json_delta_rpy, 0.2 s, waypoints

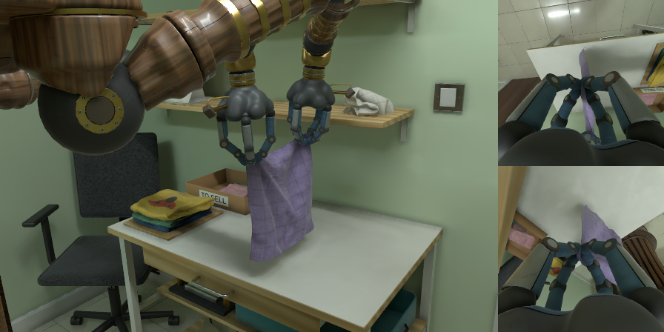R 824 -120 343, 5 17 -98, -100 8 -4, 3, tips 0 -12 175, 11 0 173, 2 11 174, -10 -2 174. L 565 -119 346, 8 -1 -100, -61 79 -6, 3, tips 0 12 175, 8 -2 173, -2 -11 174, -10 3 174. Base. Camera -219 -731 617, 76 59 -28, 61 -79 -4

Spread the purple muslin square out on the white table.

{"right": {"position": {"x": 0.1, "y": 0.6, "z": -2.1}, "rotation": {"roll": 0.4, "pitch": 0.1, "yaw": 0.0}, "grip": 0.00, "thumb": {"thumb_x": 0.0, "thumb_y": 14.2, "thumb_z": -9.4}, "index": {"index_x": -22.7, "index_y": -0.2, "index_z": -15.9}, "middle": {"middle_x": -1.9, "middle_y": -22.8, "middle_z": -16.8}, "ring": {"ring_x": 22.8, "ring_y": 2.3, "ring_z": -16.2}}, "left": {"position": {"x": -0.8, "y": 0.0, "z": -2.8}, "rotation": {"roll": 0.1, "pitch": 0.1, "yaw": 0.5}, "grip": 0.00, "thumb": {"thumb_x": 0.0, "thumb_y": -14.9, "thumb_z": -10.1}, "index": {"index_x": -21.4, "index_y": 1.8, "index_z": -16.1}, "middle": {"middle_x": 1.9, "middle_y": 23.3, "middle_z": -16.3}, "ring": {"ring_x": 22.5, "ring_y": -2.8, "ring_z": -16.0}}, "base": {"forward": 0.8, "left": 0.6, "turn_left": 0.0}}
